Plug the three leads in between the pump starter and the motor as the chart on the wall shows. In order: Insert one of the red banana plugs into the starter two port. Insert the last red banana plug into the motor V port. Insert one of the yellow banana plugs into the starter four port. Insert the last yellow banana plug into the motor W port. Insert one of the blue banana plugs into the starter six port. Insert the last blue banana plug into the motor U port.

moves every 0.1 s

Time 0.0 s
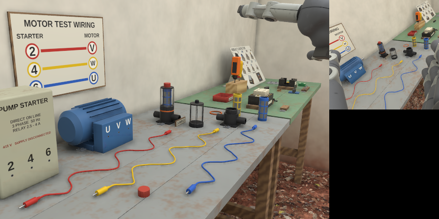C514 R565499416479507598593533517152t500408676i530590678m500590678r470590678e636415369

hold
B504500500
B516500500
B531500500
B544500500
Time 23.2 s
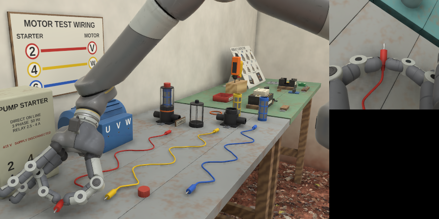C514 R450586396483573434402484507005t500484658i530603673m500512661r470601674e532473412

Ri500502499r500494503
Rr500496502
R500498500500501500500t500509494i500506496m500484490r500498501
R500494500500506500500t500511493m500481488
R500490500499511500500
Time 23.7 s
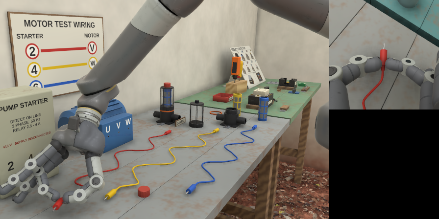C514 R449585395479573435402484513005t500484658i530603673m500512661r470595676e533471411

R500490501499515499500t500514492m500477485
R499493501499517499500t500515491m500475483r500499500
R498494501500518499500t500514492m500477485
R498494501500519499500t500516490m500474482
R498494501499519499500t500519488m500470478
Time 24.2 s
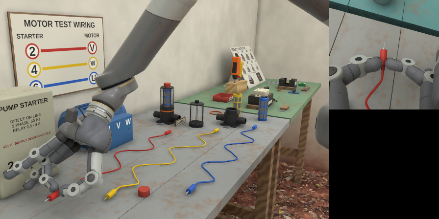C514 R448581396460573444412486545005t500484658i530603674m500512661r470594676e538461407

R498495501499518499500t500521485m500467474
R497496502500518500500t500523483m500464470
R497495501500518500500t500524482m500463468e510488486
R497495500499518499500e509489485
R496495501499519499500e509490486
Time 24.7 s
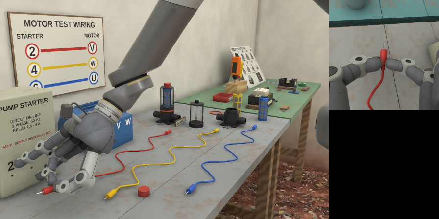C514 R446578397444572460433488573005t500484659i530603674m500512661r470594676e543453401

R496496502500519499500e509491486
R496496501500518500500e509493485
R496496500499518500500e508494484
R495497501499519499500e508496482
R495497501500519499500
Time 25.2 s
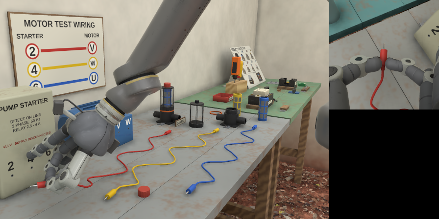C514 R443576399434573480463491592005t500484659i530603674m500512661r470594676e547450393

R495497500500518500500
R494497501500519500500
R494498501499519499500
R494498501499518499500
R494499501500518499500
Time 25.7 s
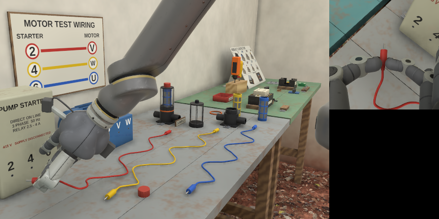C514 R440575400432574503497493600005t500484659i530603674m500512661r470594676e550450382

R493499501500519500500
R493500501500519500500
R493500501500519500500
R493501501500519499500
R493501501500519499500
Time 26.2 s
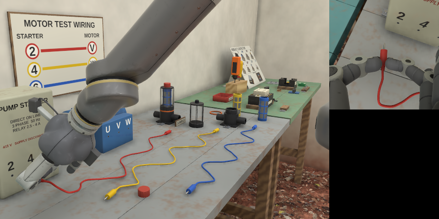C514 R437576401439575526532494594005t500484659i530603674m500512661r470594676e551457369

R493502502500518500500e497518484
R494503501500518500500e495518488
R493503502499518499500e493520491
R492504502499517499500e492522493
R492506503500514500500e491521496
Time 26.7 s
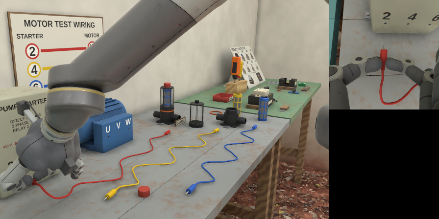C514 R433578402452576543562495578005t500484659i530603674m500512661r470594676e548468363

R493509504e491517499
R493510505
R496506504500500500500t500521485i500504498m500467473r500498501
Rt500518488i500501500m500471478r500492503
Rt500515490m500475482r500491503
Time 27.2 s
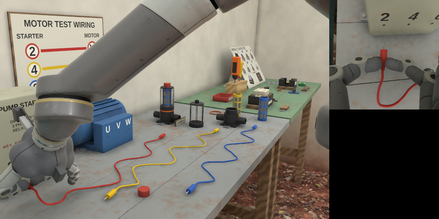C514 R431581404453576545565495576005t500484659i530605673m500512661r470590678e545473364

Rt500512492m500480486r500496502
R499499501i500502499r500502499
R495499504i500504497r500506498
R492500506
R491500507
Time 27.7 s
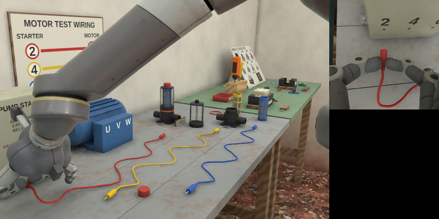C514 R428581406453576545565495576005t500484658i530606672m500512661r470592677e544474365

R491499507i500498501r500503499
R491499507500501500500i500496502
R491500507
R493500505i500496502
R496500503i500496502
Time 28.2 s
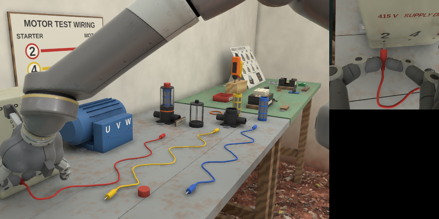C514 R424580409454576546565495575005t500484658i530601674m500512661r470594677e540477369

R497499502
R497500503
R498500503i500497501
R499500503
Rm500479486
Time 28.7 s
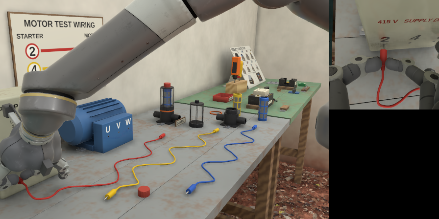C514 R423580410454576546565495576005t500484658i530597676m500512661r470594677e540478370

R498500503t500515490i500498501m500475482
R498500504t500517489m500472479
R498500505t500520486m500469475
R497499506t500522485m500466472
R497499506t500524483m500463468
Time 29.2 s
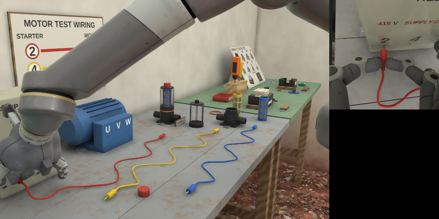C514 R422580411453576545565495576005t500484658i530595676m500512661r470594677e539478371

Rt500524482m500463467
R498500505
hold
hold
hold
R499499506
